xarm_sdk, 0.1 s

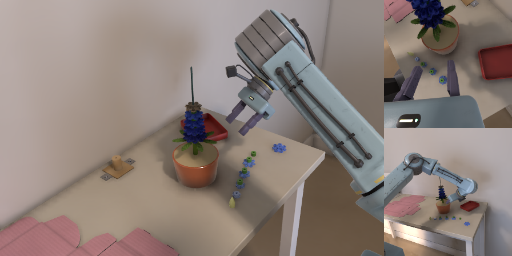R 578 -218 126, 33 69 -64, 91 -42 1, 53. Camera 64 521 665, 56 -64 -53, -77 -64 -4
arm.set_servo_cartesian([577.7, -218.2, 126.1, 178.9, -50.1, 66.1])
arm.set_gripper_position(631)

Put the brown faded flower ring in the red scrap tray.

arm.set_servo_cartesian([593.9, -186.7, 165.0, 178.8, -50.3, 66.2])
